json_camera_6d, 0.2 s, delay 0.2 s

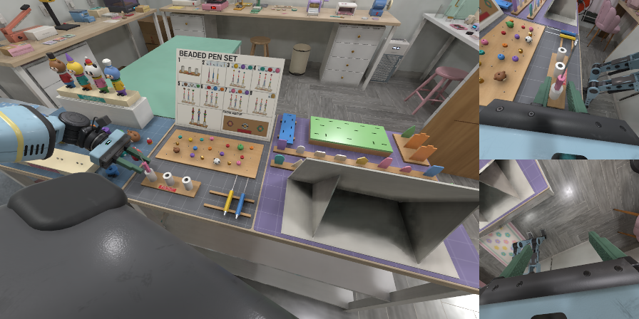R 542 163 72, 0 67 74, 87 37 -33, 110. L -300 17 583, 83 51 22, -26 71 -65, 31. Base. Head 30 48. Camera 515, 0 -67 -74
{"right": {"position": [0.542, 0.163, 0.072], "rotation": [0.498, -0.645, 0.580, 0.867, 0.371, -0.332], "gripper": 0.110}, "left": {"position": [-0.300, 0.017, 0.583], "rotation": [0.491, -0.481, -0.726, -0.262, 0.713, -0.650], "gripper": 0.031}, "base": [0.000, 0.000, 0.000], "head": [0.521, 0.839]}

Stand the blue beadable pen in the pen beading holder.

{"right": {"position": [0.541, 0.163, 0.072], "rotation": [0.498, -0.645, 0.580, 0.867, 0.371, -0.332], "gripper": 0.110}, "left": {"position": [-0.323, -0.009, 0.564], "rotation": [0.613, -0.400, -0.681, -0.269, 0.705, -0.656], "gripper": 0.031}, "base": [0.000, 0.000, 0.000], "head": [0.519, 0.839]}
